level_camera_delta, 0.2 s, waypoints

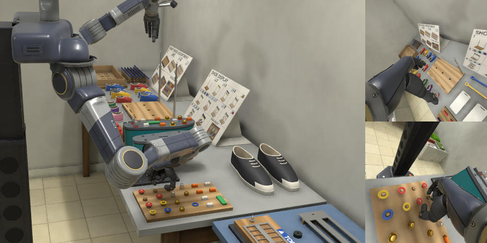R -35 713 1323, -3 100 2, -89 -4 46, 17, tips 17 24 107, 17 70 108, 6 43 74, -9 40 66, -21 39 60. L -115 324 2089, 0 100 0, -1 0 -100, 96, tips 15 12 123, 21 -106 124, 4 -106 125, -13 -107 122, -28 -104 102. Base. Camera 753, 2 33 94, 100 -6 0

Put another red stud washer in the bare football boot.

R500512498500500500501t500500500i500500500m500500500l499500499 L500500500500500500500 B500500500
